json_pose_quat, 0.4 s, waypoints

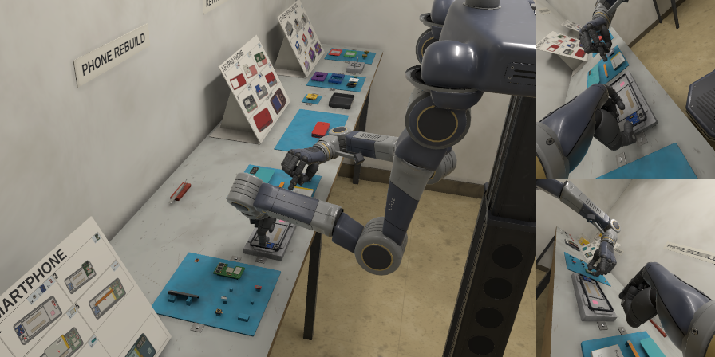R 410 -130 92, 35 65 -68, 32 60 73, 0, tips 21 44 80, 17 47 124, 6 43 74, -10 41 66, -22 39 60. L 420 56 44, -1 -5 -100, 0 100 -5, 15, tips 18 -26 107, 17 -68 107, 6 -44 74, -10 -40 66, -21 -39 59. Base. Camera 120 1131 849, 24 -84 -49, -96 -28 2
{"right": {"position": [0.410, -0.130, 0.092], "rotation": [0.098, 0.222, 0.889, 0.387], "gripper": 0.000, "thumb": [0.021, 0.044, 0.080], "index": [0.017, 0.047, 0.124], "middle": [0.006, 0.043, 0.074], "ring": [-0.010, 0.041, 0.066], "little": [-0.022, 0.039, 0.060]}, "left": {"position": [0.420, 0.056, 0.044], "rotation": [0.004, 0.001, -1.000, 0.027], "gripper": 0.015, "thumb": [0.018, -0.026, 0.107], "index": [0.017, -0.068, 0.107], "middle": [0.006, -0.044, 0.074], "ring": [-0.010, -0.040, 0.066], "little": [-0.021, -0.039, 0.059]}, "base": [0.000, 0.000, 0.000]}

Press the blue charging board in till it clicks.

{"right": {"position": [0.411, -0.125, 0.091], "rotation": [0.097, 0.222, 0.891, 0.383], "thumb": [0.021, 0.044, 0.081], "ring": [-0.010, 0.040, 0.067], "little": [-0.022, 0.039, 0.059]}, "left": {"position": [0.415, 0.088, 0.053], "rotation": [0.000, 0.168, -0.985, 0.027], "gripper": 0.011, "thumb": [0.018, -0.029, 0.106], "index": [0.017, -0.065, 0.107], "middle": [0.006, -0.044, 0.073], "ring": [-0.010, -0.040, 0.065]}}
